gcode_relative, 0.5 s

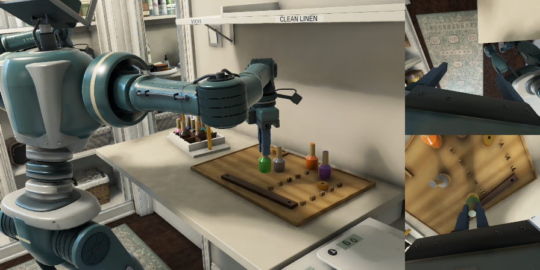R 279 -477 113, 0 0 -100, -74 -67 1, 15. L 290 282 231, 0 0 -100, -64 -77 0, 110. Base. Camera -594 -876 483, 78 53 -32, 54 -84 -8

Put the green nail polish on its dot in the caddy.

T1 G91 G1 X32.1 Y110.9 Z14.6 A0.0 B0.0 C0.0 S0.0
